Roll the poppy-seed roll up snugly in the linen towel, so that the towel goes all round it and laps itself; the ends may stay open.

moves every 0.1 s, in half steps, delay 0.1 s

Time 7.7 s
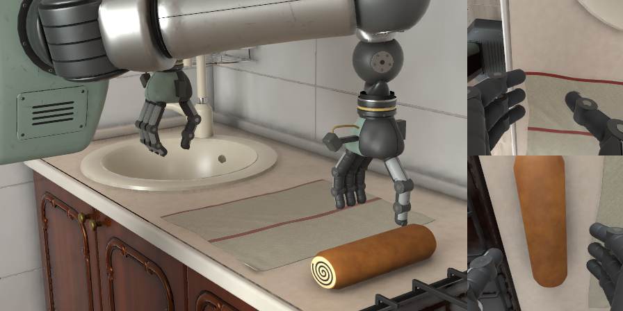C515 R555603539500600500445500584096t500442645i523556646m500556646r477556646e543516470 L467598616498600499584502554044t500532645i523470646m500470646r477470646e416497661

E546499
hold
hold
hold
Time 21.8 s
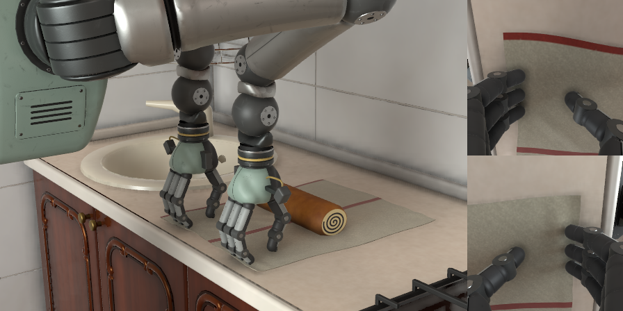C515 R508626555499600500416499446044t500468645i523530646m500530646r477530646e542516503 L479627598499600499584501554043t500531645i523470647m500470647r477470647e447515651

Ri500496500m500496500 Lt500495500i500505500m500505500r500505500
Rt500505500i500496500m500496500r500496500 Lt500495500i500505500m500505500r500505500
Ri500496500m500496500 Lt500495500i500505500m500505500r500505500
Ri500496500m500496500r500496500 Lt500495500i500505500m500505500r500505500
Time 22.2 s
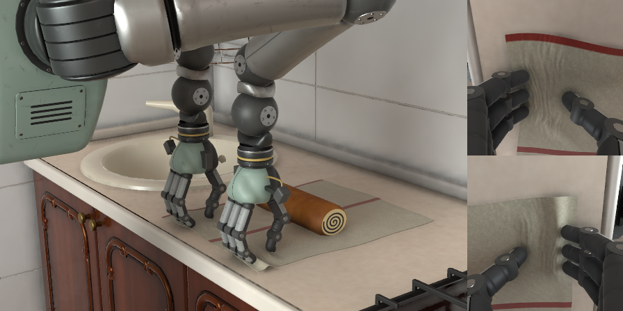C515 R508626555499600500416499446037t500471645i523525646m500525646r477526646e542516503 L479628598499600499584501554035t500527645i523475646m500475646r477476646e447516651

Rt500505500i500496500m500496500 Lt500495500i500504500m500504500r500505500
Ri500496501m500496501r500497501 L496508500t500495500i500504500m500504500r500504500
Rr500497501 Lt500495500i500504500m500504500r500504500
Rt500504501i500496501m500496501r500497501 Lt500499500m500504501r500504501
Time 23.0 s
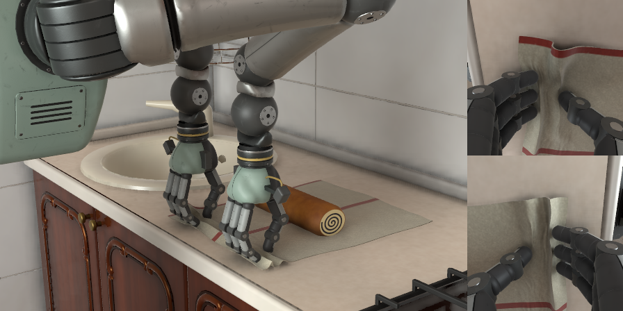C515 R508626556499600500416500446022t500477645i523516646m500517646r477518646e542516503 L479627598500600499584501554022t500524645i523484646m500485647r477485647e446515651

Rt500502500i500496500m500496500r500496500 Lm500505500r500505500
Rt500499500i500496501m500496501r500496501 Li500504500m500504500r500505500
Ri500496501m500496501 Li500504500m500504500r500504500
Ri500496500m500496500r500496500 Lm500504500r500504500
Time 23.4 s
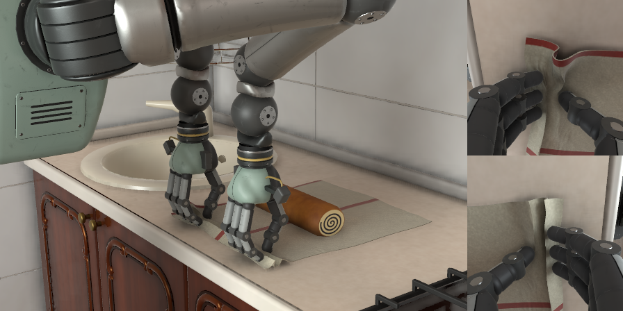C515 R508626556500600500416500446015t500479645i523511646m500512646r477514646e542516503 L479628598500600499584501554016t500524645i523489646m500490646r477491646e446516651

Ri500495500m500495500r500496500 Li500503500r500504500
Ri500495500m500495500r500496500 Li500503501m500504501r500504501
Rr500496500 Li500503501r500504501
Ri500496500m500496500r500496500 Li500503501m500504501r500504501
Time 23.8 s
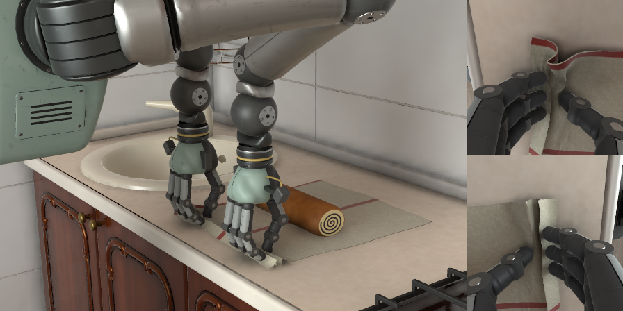C515 R508626555499600500416500446012t500478645i523505646m500507646r477509646e542516503 L479628598500600499584500554012t500524645i523493646m500495646r477496646e447516651

Ri500496500m500496500 Li500504500m500504500
Rm500496500r500497500 Li500504500r500501500
Rm500496501r500497501 Lt500498500i500499500m500500499
Rr500497501 Lt500495499i500500499m500501500r500502499
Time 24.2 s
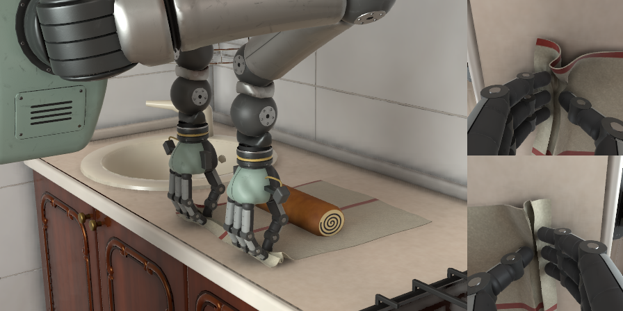C515 R508627555500600500416500446007t500478645i523501646m500503646r477505646e542516503 L479628598500600499584500554008t500524645i523497646m500499646r477501646e446516651

Rr500497501 Lt500492498i500501499m500502499r500503499
Rt500501500m500501500r500501500 Lt500491498i500502499m500503499
Rt500505499i500498500m500500499r500501500 Lt500493498
Rt500508498i500497499m500498499r500499499 Li500502500
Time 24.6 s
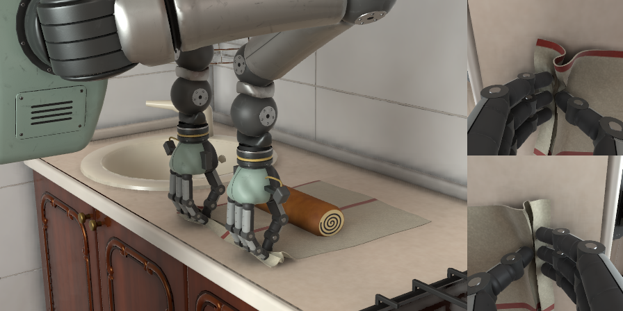C515 R508627555500600500416500446003t500478644i523500646m500499646r477501646e542516503 L479628598500600500584500554001t500520644i523499645m500501645r477503645e446516651

Rt500508498i500497499 Lt500495499
Lm500502499r500501499
Rm500497499
Rt500506498 Li500501500
Lm500503500
R498502496 L496500500
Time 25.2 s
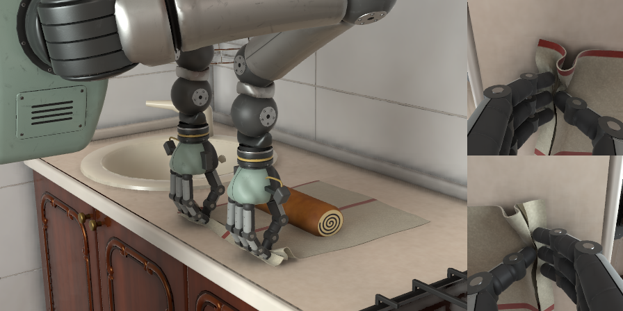C515 R508627556500600500416500446001t500481644i523497645m500499645r477500645e542516503 L479628598500600500584500554001t500519644i523501645m500501645r477504644e447516651

R499490497 L497486501t500495499
R504470500 L503466502m500503499
R507448504499500502500r500499500 L507444504499500502500t500495498i500501499
R505446503 L505442503t500496499i500501500m500504498
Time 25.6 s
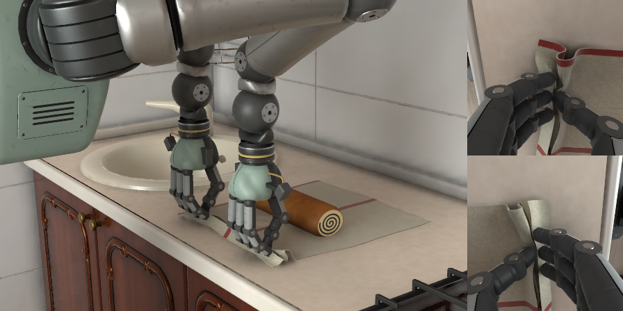C515 R509624556499600500416499446000t500482644i523497645m500500646r477500645e542514502 L480625599499600499584501554000t500517643i523501645m500501646r477504644e446513651

R504458500 L503456502
R502476501 L502474501
Lt500496499i500501500
R500498500
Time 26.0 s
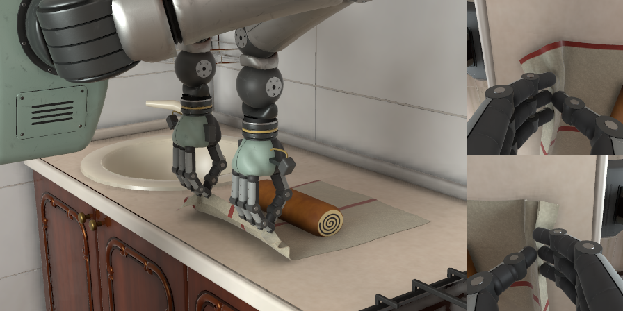C515 R510615556499600499416499446000t500482644i523496645m500500646r477499645e541508500 L481615599499600499584502554000t500516643i523502645m500500646r477504644e443507652

hold
hold
hold
hold
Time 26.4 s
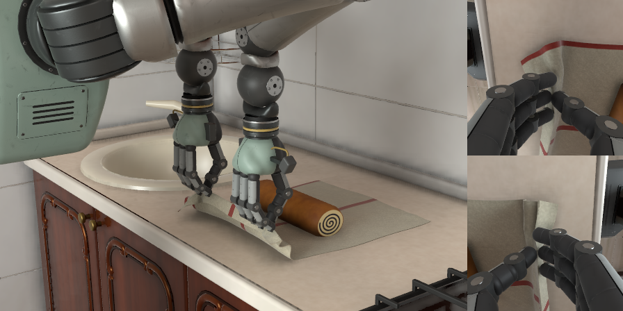C515 R510615556498600499416498446000t500482644i523496645m500500646r477499645e541508500 L481615600499600499584502554000t500516643i523503645m500500647r477504644e443507652

R497502501 L499500497e506498494
Le506498494
hold
hold
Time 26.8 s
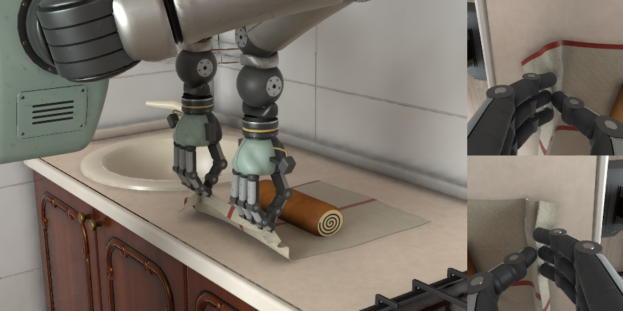C515 R510615557499600499416498446000t500482644i523496645m500500646r477499645e541508500 L481615599498600499584502554000t500516643i523503645m500500647r477504644e443507651

hold
R500496500 L498498499
R503490502 L503490502
R510480506 L510478506
R522464514e494472494 L522458514
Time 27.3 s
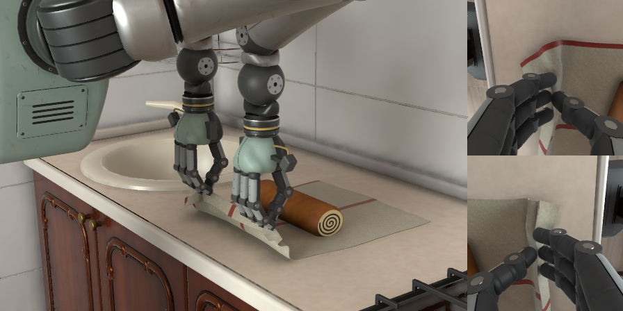C515 R511614557498600499416498446000t500482644i523496645m500500646r477499645e541508500 L482613600499600499584502554000t500516643i523503645m500500647r477504644e443506651

R534450521 L535442523
R547446530 L551438535
R558450539 L563448542e504470486
R571462545 L574460547e516476479
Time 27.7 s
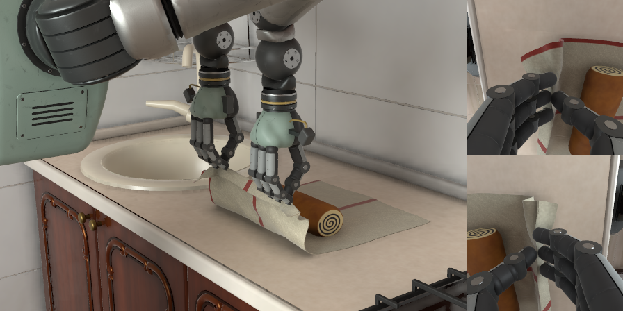C515 R520603563498600499416498446000t500482644i523496645m500500646r477499645e539502499 L492602606499600499584502554000t500516643i523503645m500500647r477504644e441500651

R574476547 L578476549e527490477
R576492548i500499500 L581492552
R574506547 L578510552
R571524545 L573530549
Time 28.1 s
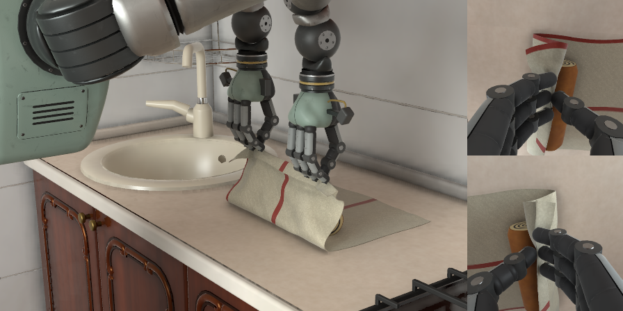C515 R536599574498600499416498446000t500482644i523496645m500500646r477499645e538499504 L510598618498600499584502554000t500516643i523503645m500500647r477504644e446497646

R564540541 L565546544
R548552533 L548558533
R530554519 L530560519
R513542509 L512548508
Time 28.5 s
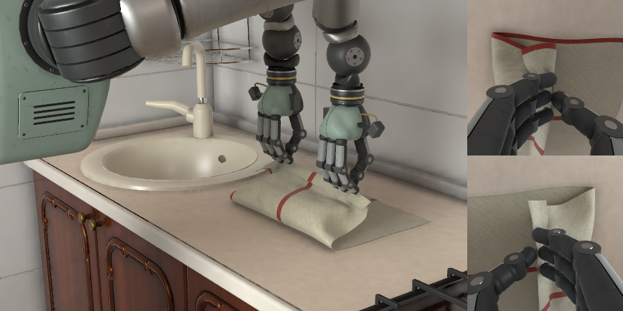C515 R549607582497600499416497446000t500482644i523496645m500500646r477499645e536506515 L522608626498600499584503554000t500516643i523503645m500500647r477504644e455505640

R502526501t500506499 L498530499
R495512497t500505499i500505500m500500499r500504500 L495514497t500497499i500496501m500500499r500495501
Rt500504500i500512501m500508500r500510501 Lt500499501i500489502m500492500r500488502
Rt500502501i500517502m500513501r500514502 Li500486502m500487500r500486502
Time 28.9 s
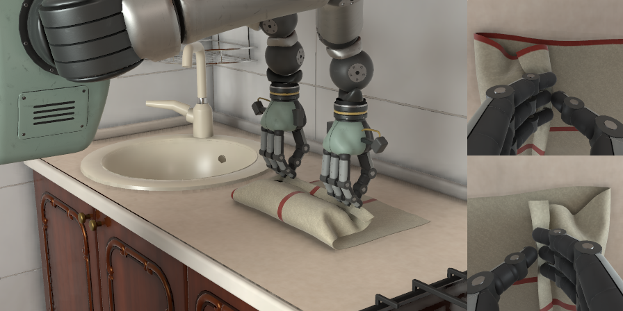C515 R550614583498600499416498446000t500483644i523497645m500501646r477500645e536511517 L524615627498600499584502554000t500516643i523501645m500499647r477503645e458510639

Ri500515502m500513501r500512502 Lt500501502i500486501m500487500r500485502
Lt500501501m500491500
R498498499m500504500 Li500495500
hold
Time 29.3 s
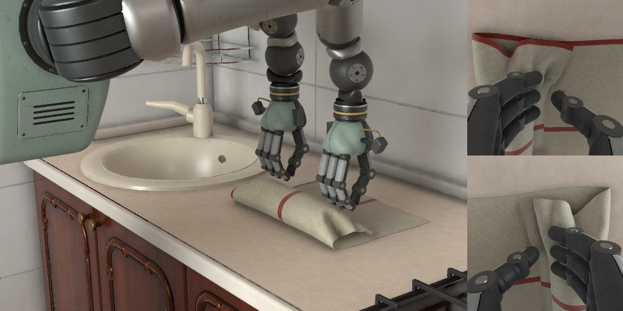C515 R550615583498600499416498446012t500484645i523513647m500514647r477513647e536511517 L524616627499600499584502554011t500516645i523487646m500487646r477487647e458510639

R498500499
R503506502 L502506501
R510514506 L507516504
R517526511 L512528510
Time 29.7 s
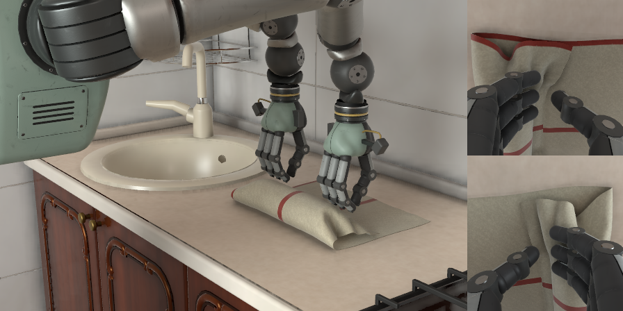C515 R551615583498600500416498446012t500484645i523514647m500514647r477514647e536512518 L524616627499600499584502554012t500516645i523486646m500486646r477486647e458511639

R517536511 L513534509
R498534499 L496528495
R474530481r500503501e503508495 L470518481
R456520469r500504501e509500482 L454510471e480496520
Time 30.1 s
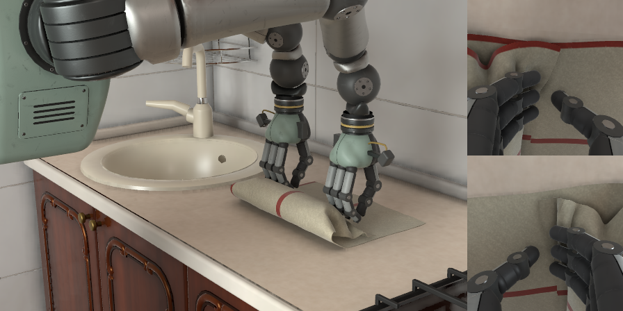C515 R553622585497600500416498446012t500484645i523514647m500514647r477511646e535516521 L525623628498600499584502554012t500516645i523486646m500486646r477487647e460515638

R450506466r500504501 L451502469m500500501r500499500e481490519
R461496473r500502500 L461496475
R475496484 L476498485
R498498499 L500498500
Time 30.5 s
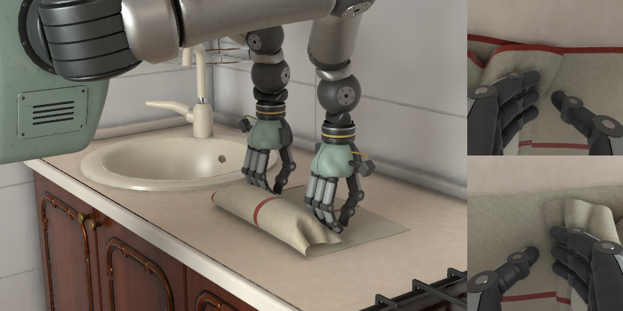C515 R544623579498600500416499446012t500484645i523514647m500514647r477514647e538515515 L516624622499600499584501554012t500516645i523486646m500486647r477486647e455513643

R519496515t500498500i500502500m500502500r500503500 L520496513t500501500i500498500m500498500r500498500
R542492534t500495500i500505500m500505500r500505500 L546490525t500505500i500495500m500495500r500494500
R559484552t500491500i500509500m500509500r500508500 L568484531t500508500i500491500m500491500r500491500
R566480561t500489500i500511500m500511500r500510500 L578480531t500511500i500489500m500489500r500489500
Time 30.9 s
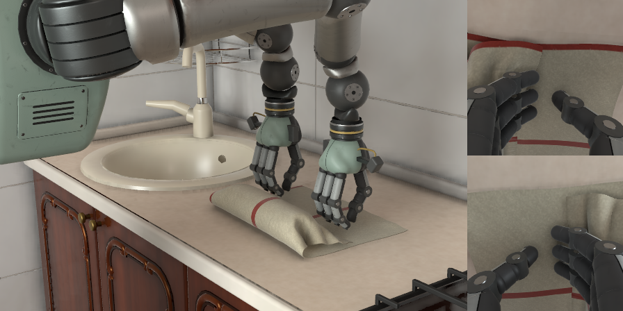C515 R551623584498600499416498446017t500482645i523517647m500516647r477518646e536515518 L523622626498600499584502554017t500518645i523483646m500484647r477483647e458514640

R560478559t500488500i500512500m500512500r500511500 L574480526t500512500i500488500m500488500r500489500
R540480545t500487500i500512500m500512500r500512500 L554482515t500513500i500488500m500488500r500488500
R524484529i500509500m500509500r500509500e465528551 L532486509t500510500i500491500m500491500r500491500
R510492511499500497500m500506500e480526532 L512492503
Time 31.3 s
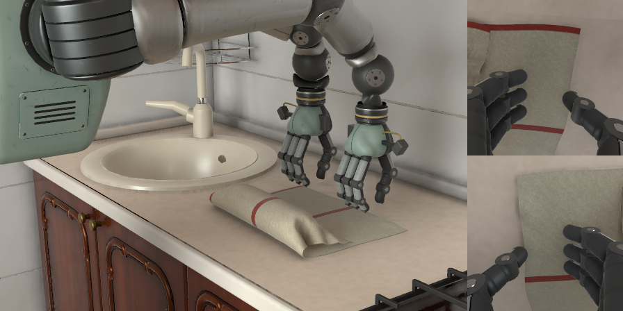C515 R562619596498600499416498446043t500469645i523530647m500530647r477530647e528519534 L538619631498600499584502554042t500531645i523470647m500470647r477470647e468517628

hold
hold
Lt500501500
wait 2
R496498495
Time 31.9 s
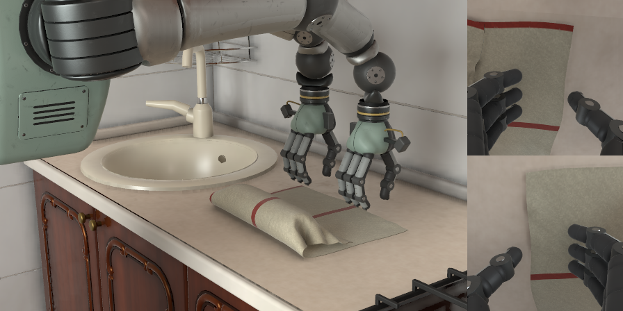C515 R563619597498600499416498446051t500465645i523533647m500534647r477534647e526521537 L539618631498600499584502554051t500535645i523467647m500467647r477467647e469518626

hold
R496496495
hold
hold
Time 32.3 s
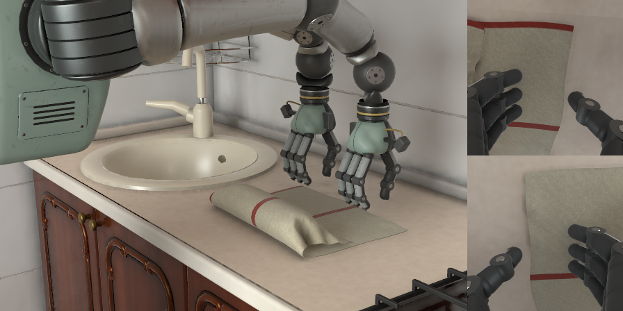C515 R563618597498600499416498446051t500465645i523533647m500534647r477534647e526521536 L539619631499600499584502554051t500535645i523467647m500467647r477467647e469518626

hold
R489510491 L492510497
R483520487501500498500 L487524494501500498500
R479530484 L487534491
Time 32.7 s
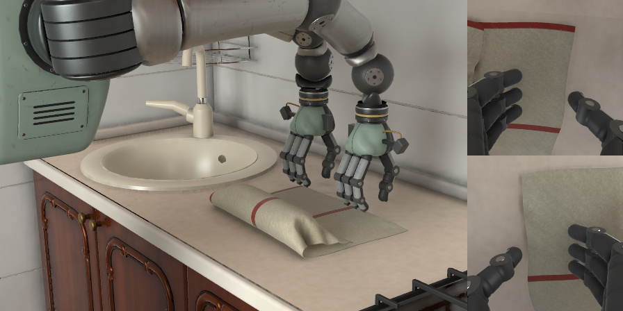C515 R562620596499600499416498446051t500465645i523533647m500534647r477534647e527521535 L538620631499600499584502554051t500535645i523467647m500467647r477467647e469518626

R479534484501500498500 L488538492501500498500
R487530491 L490534496
R495522497 L496522500
R497512498 L497510498
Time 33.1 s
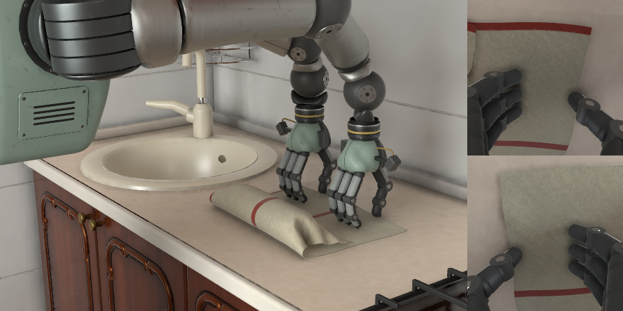C515 R559627594500600500416499446051t500465645i523533647m500534647r477534646e530524532 L537628630500600500584500554051t500535645i523467647m500467647r477467647e468522628

L497508498
Ri500501500 Li500499500m500499500
Lt500501500r500499500
Rt500502500i500498500m500499500r500499501 Lt500498500i500501500m500502500r500501500
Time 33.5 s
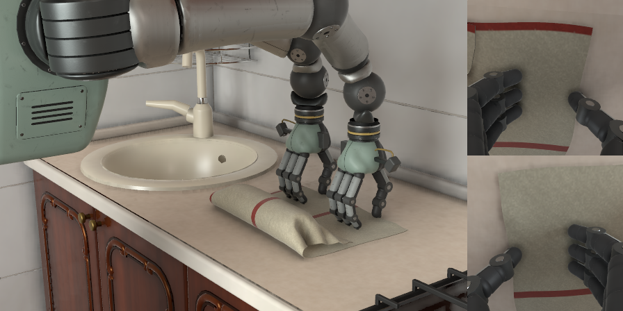C515 R559627594500600500416499446051t500465645i523533647m500534646r477533646e529524532 L537628630500600500584500554051t500535645i523466646m500467646r477466646e469523627

Rt500505500i500495500m500495500r500496500 Lt500495500i500504500m500505500r500505500
hold
Rt500505500i500495500r500495500 Lt500495500i500504500
R499508497t500505500i500495500m500495500 Lt500495500i500504500m500505500r500505500
Rt500505500i500495500m500495500r500496500 Lt500495500i500504500r500505500
